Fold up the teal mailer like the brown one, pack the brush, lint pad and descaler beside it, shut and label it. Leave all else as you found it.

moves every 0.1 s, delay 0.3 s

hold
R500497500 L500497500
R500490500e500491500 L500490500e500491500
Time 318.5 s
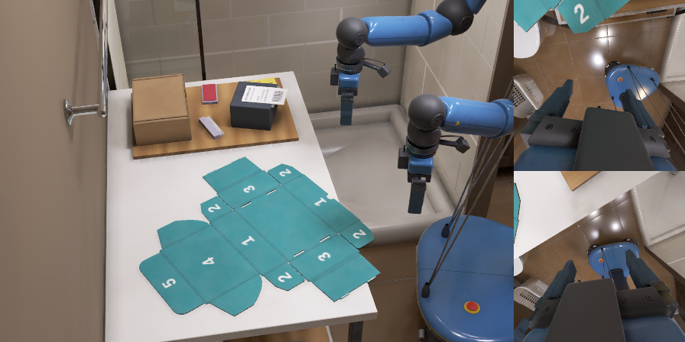C540 R550783641500600500515500599094e621735678 L581783559500600500515500599094e648750594

R500483500e500482500 L500484500e501482500
R500483500e500480500 L500483500e501480500
R501488500e500487500 L501488500e501487500
hold
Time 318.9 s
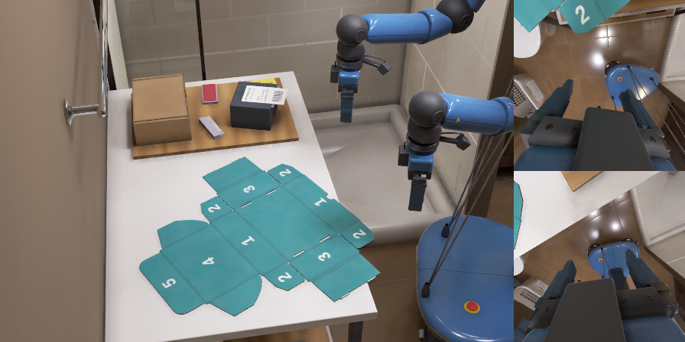C540 R550779641500600500515500599094e621733678 L581780558500600500515500599094e648748594

hold
hold
hold
hold
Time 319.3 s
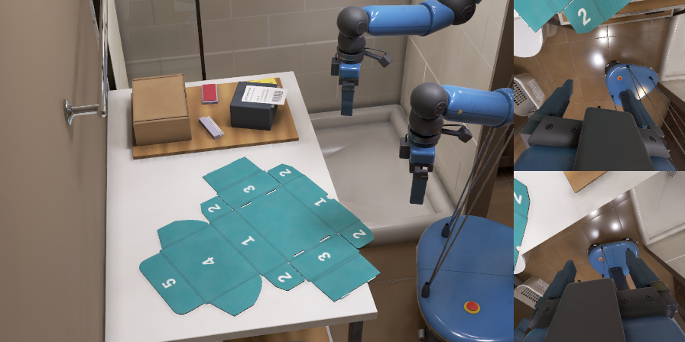C540 R551775641500600500515500599094e621727678 L581776558500600500515500599094e648742594

hold
B503503504
B508507509
B514512514
B518516519
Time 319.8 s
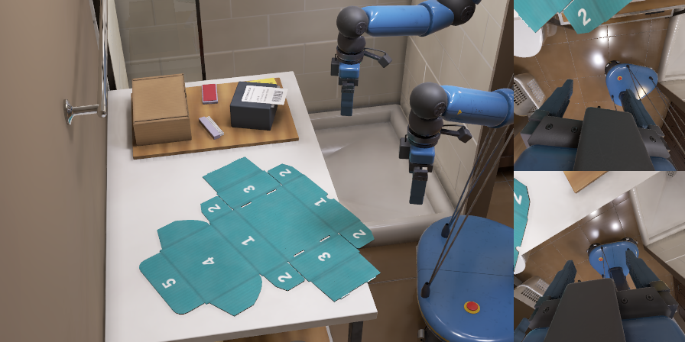C540 R550775641500600500515500599094e621727678 L581776558500600500515500599094e648743594

B522520524
L498501499 B526524529
B529527532
B531529535
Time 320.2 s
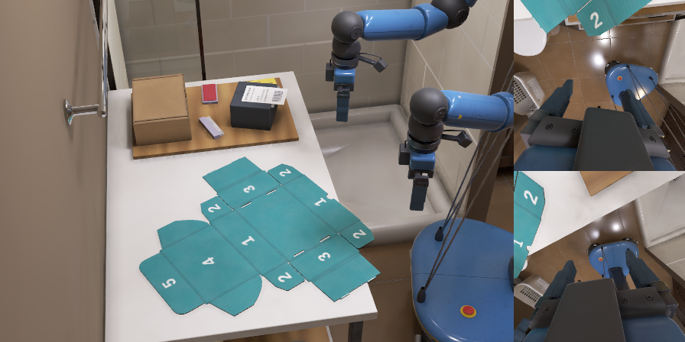C540 R545775633500600500511500599094e613727672 L579775551499600499511501599094e644743589

B533531537
B534532539
B535533540
B535533540
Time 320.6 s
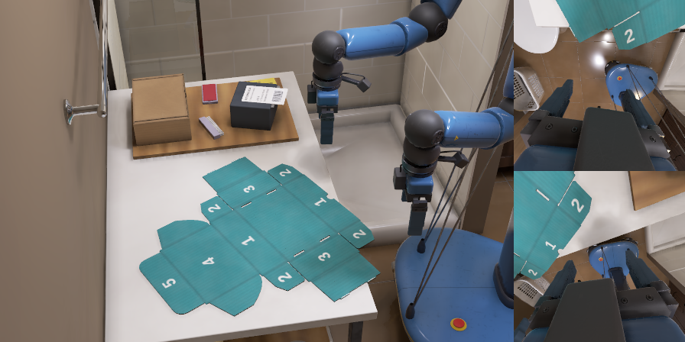C540 R533775609500600500501500600094e597727655 L574776532500600500501500600094e636743576

B534533539
B533531537
B531529535
B529526532
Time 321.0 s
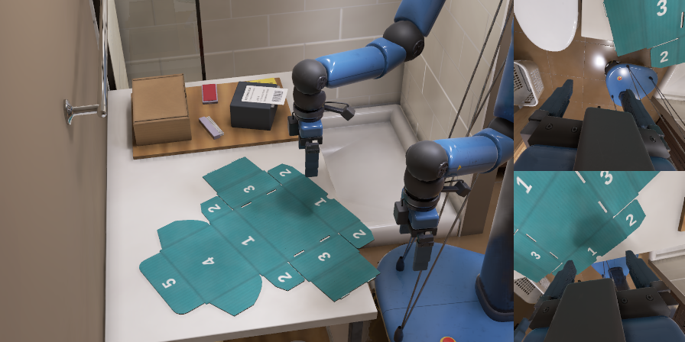C540 R520775579500600500489500599094e579727633 L571776507500600500488500599094e627743559

B526523529
B522520525
B518517520
B513512515
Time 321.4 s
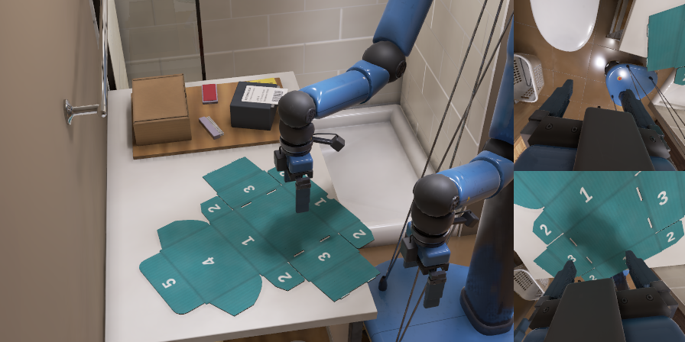C540 R513775551500600500478500597094e565727611 L572776485500600500478500597094e621743542

B508508510
B504503504
hold
hold
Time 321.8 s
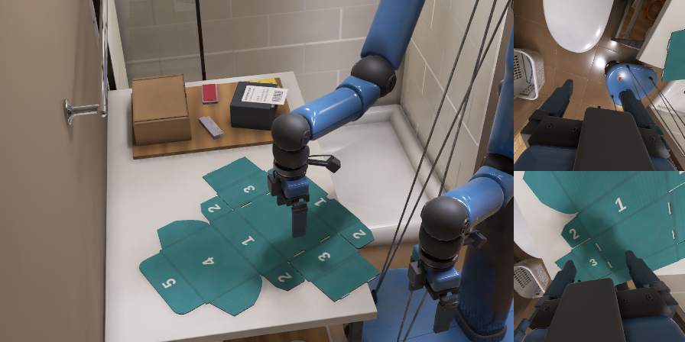C540 R510775534500600500471500596094e558727597 L573776472500600500471500596094e619743533

hold
hold
hold
hold
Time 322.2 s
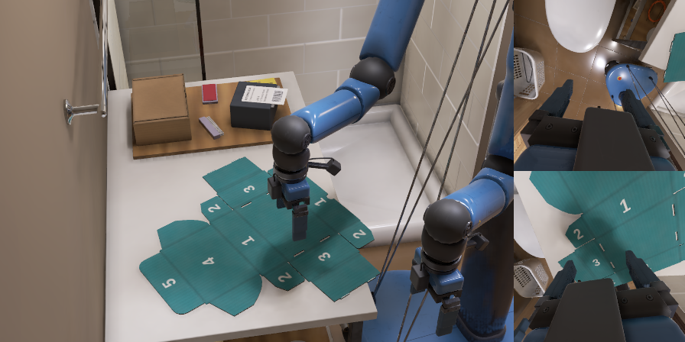C540 R510775532500600500471500596094e558727596 L573776471500600500471500596094e618743532

hold
hold
hold
hold
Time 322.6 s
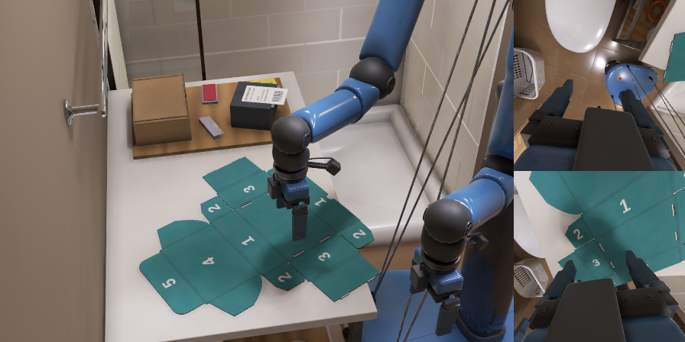C540 R510775532500600500471500596094e558727596 L573776471500600500471500596094e618743532

hold
hold
R484505516500497501492 L483505509500497501492
R467510533499495502484 L466510519499494502483
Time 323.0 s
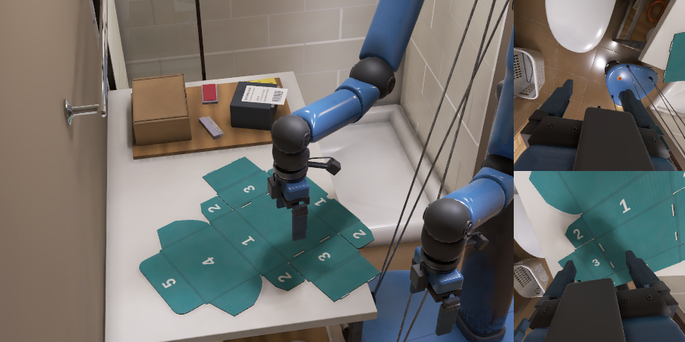C540 R510775532500600500471500596094e558727596 L573776471500600500471500596094e618743532

R461512540499494502500 L460511523499494502500
R461512540499493502475 L459510523499494502482
R462511538499493502500 L460511522499494503500
R463511537499494503492 L461512521499493503492
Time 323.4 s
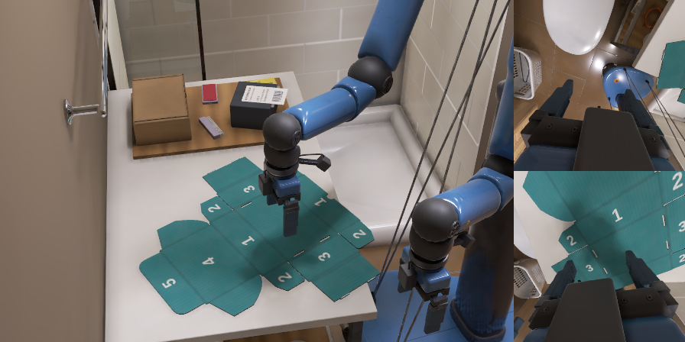C540 R503777539499600499467500594094e556728599 L566778474499600499466500594087e618743532

R463511537499494503500 L461511520499493503500
R463511537499494502492 L461510520499494503491
R462511537499494502500 L460511522500494503500
R462511538499494503492 L459511522500493503492
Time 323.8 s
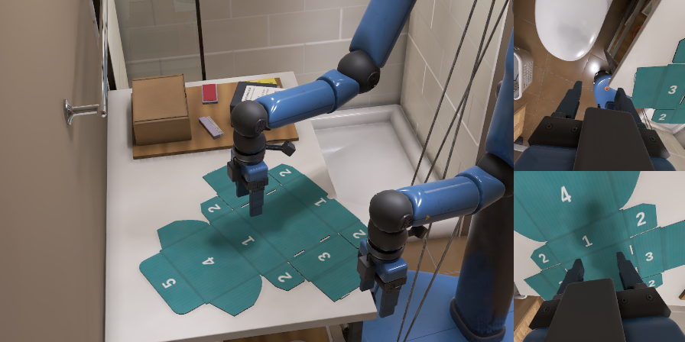C540 R485783556496600497457501590061e551729607 L548783484496600497457501590061e615742530

R462512538499494503500 L460511521499493503500
R464513536500494503495 L462513520499494503496
R470520530500495502500 L470521517499495502500
R477527523499496502500 L479526512500497501500
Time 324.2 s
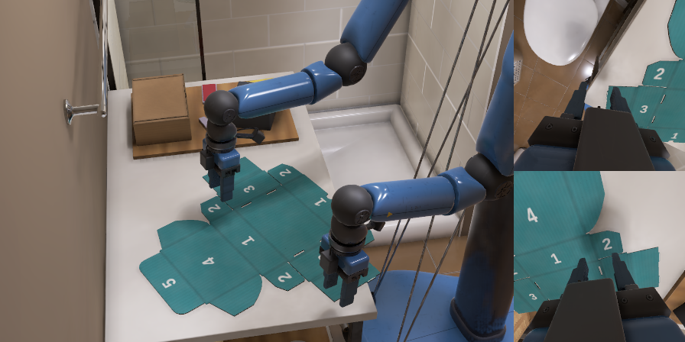C540 R470787570493600495450501587046e543727613 L532788492493600495450501586046e607742527

R488518513 L489518506500499501500
R497505503
hold
hold
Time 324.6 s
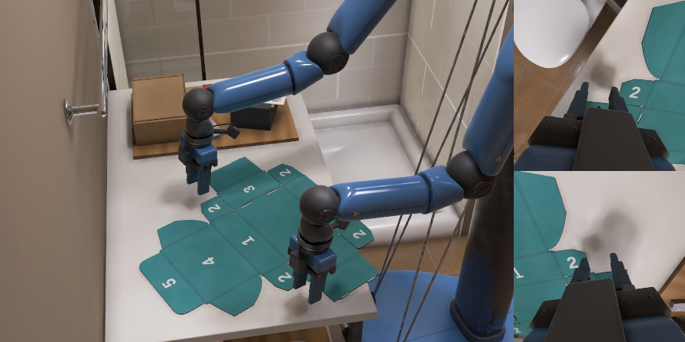C540 R454797586491599493442501581040e534722617 L516797500491599493442501582040e598740527

hold
hold
R500505499 L497505501
R501510497 L496509503
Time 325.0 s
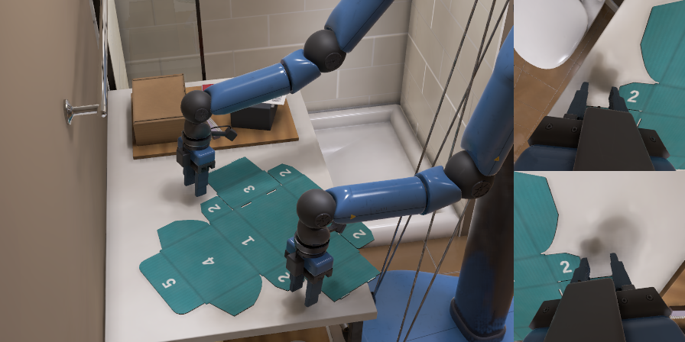C540 R454799587490599493442500581040e533721617 L516799501490599493442500581040e598740527

R502511495 L496510504500499500500
R502509495 L496509504
R502504496 L497505504
R503504495 L497503505
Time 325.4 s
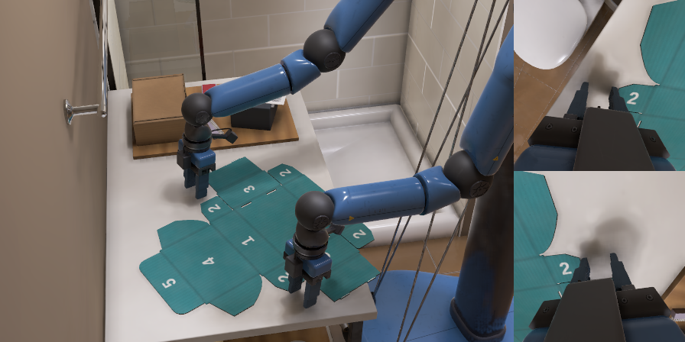C540 R454801586490599493442500581040e532721616 L515801501490599493442500581040e597740527

R502502495 L497501504
R502499496 L497498503
R502493496 L497492503500500501500
R503486495499499501500 L498486504500501502500
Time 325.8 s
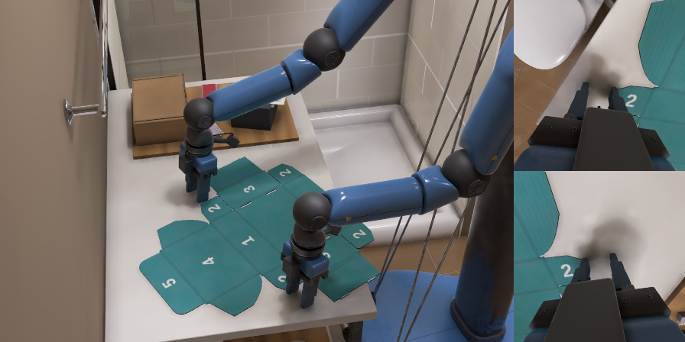C540 R454802585489599493442500581039e532720615 L514802502490599492441500581039e596739527

R506484494 L498483505500501503500
R507485494498500501500 L497485506
L498491505
R503499497
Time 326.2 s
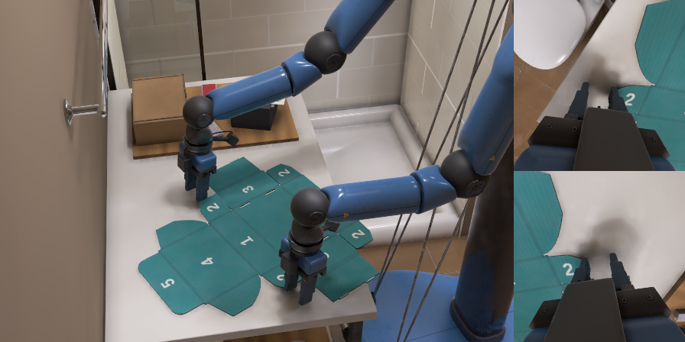C540 R454800585489599493442499581039e534722616 L513800503490599491441501581039e597740527

hold
hold
L498500502
R503500499499501499500 L497500502
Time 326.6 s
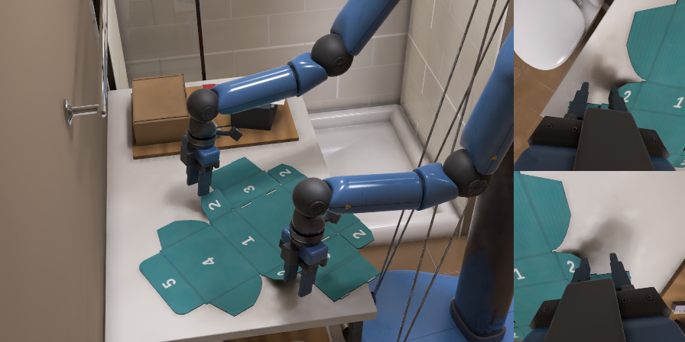C540 R456795584487599492442499581039e537724616 L513795504488599491442501581039e597740528

R509498505499505499500 L490497502501505501500
R515496513499510500500 L482495502500510501500
R520496516499512500500 L479494502500512501500
R521496516499513499500 L479494504501513501500
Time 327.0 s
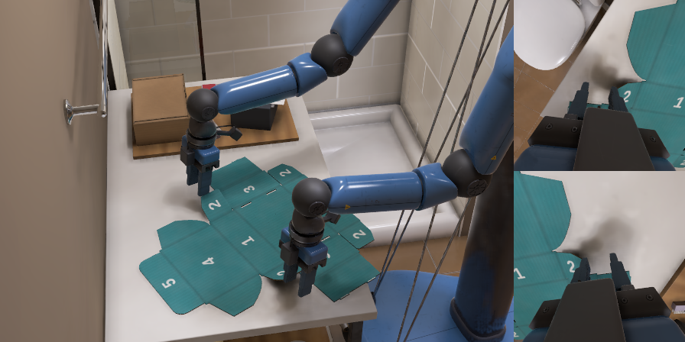C540 R456795584487599492442499581039e537724617 L512795504488599491442501581039e597740528

R522496515500513499500 L479495505501513501500
R522497514500513500500 L480497506500513501500
R522498514500512500500 L481497507500513501500
R523499513500512500500 L481498509500513500500
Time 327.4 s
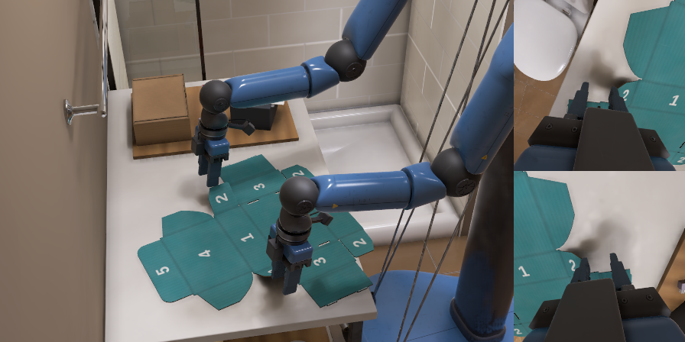C540 R462793589486599493454500589039e546731621 L505793504486599493454500589039e590737526

R524500512499513500500 L482499510500512500500
R523500509499512500500 L483499513501511501500
R516495493500507501500 L488495521501507502500
R509491476500502502500 L494492530500503503500
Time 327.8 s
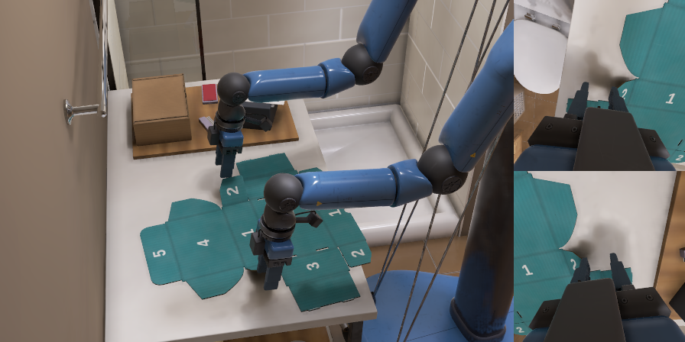C540 R472791597484599497474499597039e557736625 L496791507485599495475501597039e583735525

R507497467499500502500 L496499535500501503500
R505504465499500502500 L495504533
R504510467 L495509532500500501500
R503514470 L496514530
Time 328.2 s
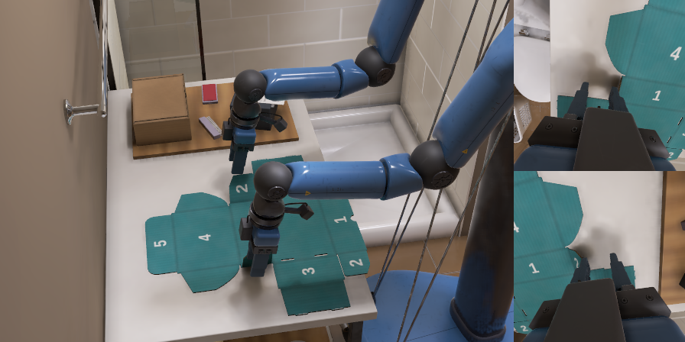C540 R479789595481598498486499599040e563739626 L491789515482598497486500599040e580734528

R503521477 L498522524
R503525484 L498525518
R502516491 L499516510
R501505497 L500505503
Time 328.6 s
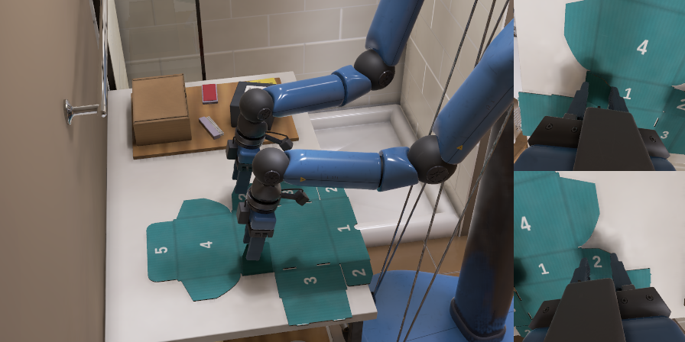C540 R481793580479598498486499599040e562738621 L488793529480598496486501599040e580734532

hold
R501497501 L501497499
R500482505 L501482495
R499465509 L502466491
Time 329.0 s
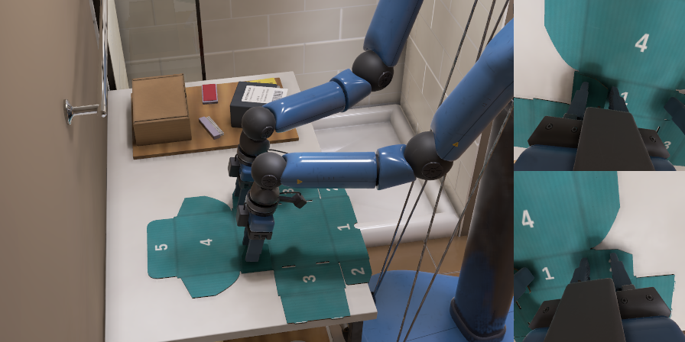C540 R482800575479598497486500599040e562737619 L487800534480598496486501599040e579733534

R501459512 L505459488
R506462512500499499529 L510462489501502500483
R524477499502494494500 L526475497501514501500
R541495485503490489540 L543490505500527502469
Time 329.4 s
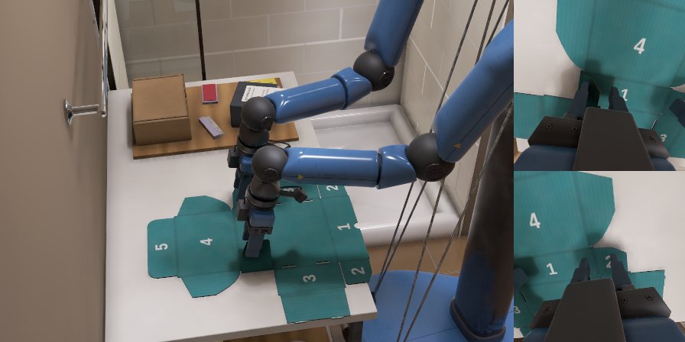C540 R482792577479598497486500599040e562738621 L488792532479598497486500599040e580734533

R543510480503489489540 L551497509499532502500
R536520482502491491528 L552498509498533502470
R522534486501495494500 L551503510495532503500
R507543491 L549509512491531505500
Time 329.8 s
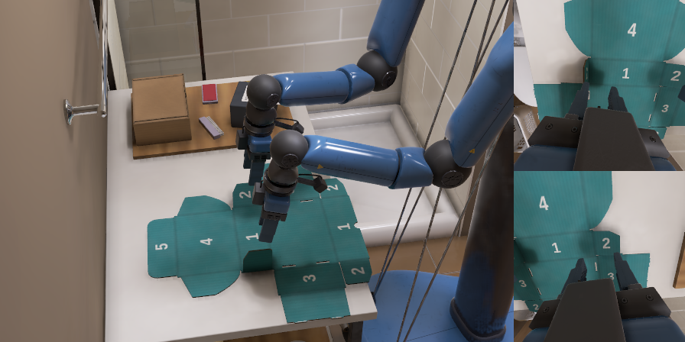C540 R491782577488599498477500597060e565738621 L499781531478597502507500600031e591738532

R501529496 L545514513487529508500
R500509499 L543516513484527510500
L543516513483526511500
L542516512484526511500
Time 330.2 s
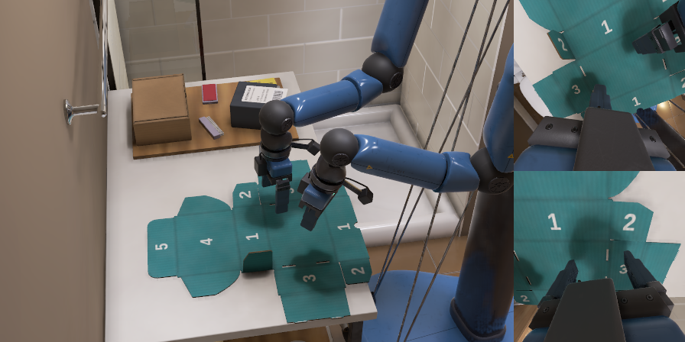C540 R502796571497600500469499595088e567739620 L522782535474596505553509585000e615742533

L541517512484526511500
L539519513484525510500
L532527511487521509500
L523533508490516507500
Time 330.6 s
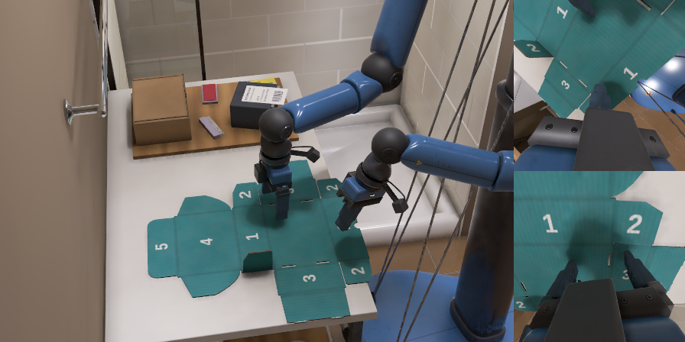C540 R502798571497600499469500595088e567739620 L538788541461592496576534556000e642739528

L512522505495509503500
L504507502
R500500501
hold
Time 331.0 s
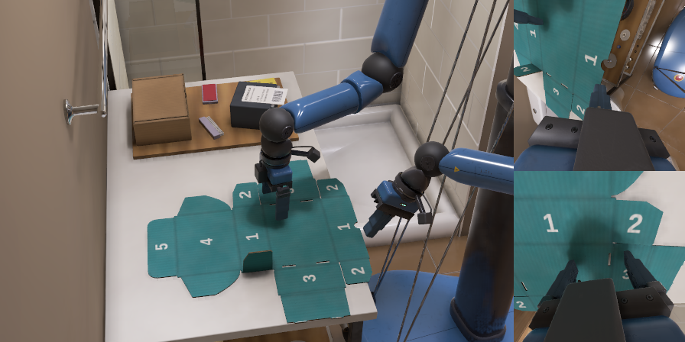C540 R502798571497600499469500595088e567739620 L554798546446584492582554517000e655733513

hold
hold
R492495511500502501491 L492485498500500497527
R484491523500504502482 L482473496500500493540
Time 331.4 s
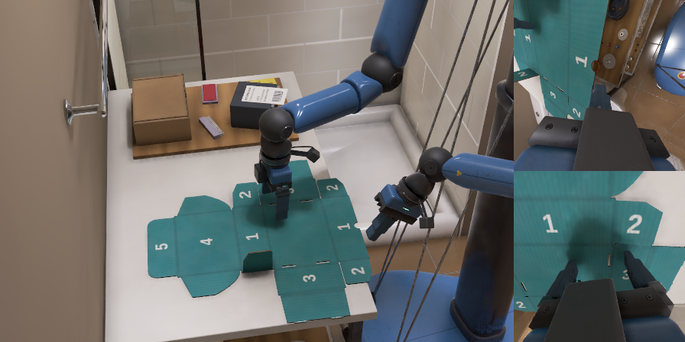C540 R502798571497600499469500595088e567739620 L556802547445583492582556512000e655733512

R481490528499505503500 L469480494501500488540
R481491528499505503472 L458493492502500484540
R480494527500505502500 L453497491502501482540
R480497527500505502485 L453498490502501482540
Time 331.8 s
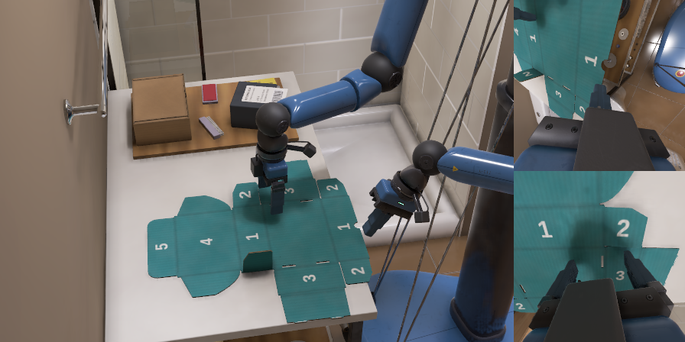C540 R498796576495600499472499596088e567739622 L552796545449586493585552512000e654734517

R480499526500505503500 L454497489502501482540
R481501527500505503490 L456498489502501483536
R481501528499505503500 L464508491501500486500
R483502526499504503500 L473519494501500489500
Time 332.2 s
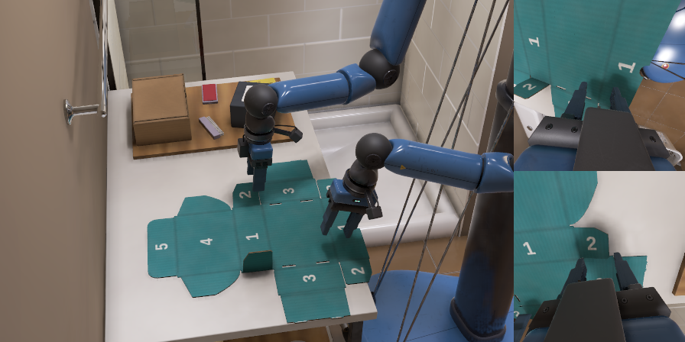C540 R489793588491600498480500598050e566739625 L532794542473596496595528513052e628742532

R490508514500503502500 L486519497500500494500
R498513502 L497514499
R502514494 L501513500
R502512491 L501511500
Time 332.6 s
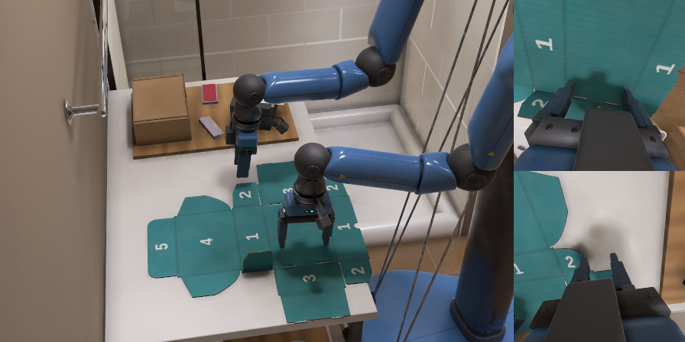C540 R481794600487599498487501599040e564739628 L516798537495600500599505512088e599740534

R501507493 L501510500
R500502495
R499494494 L501510500500500501500
R499486491500500501500
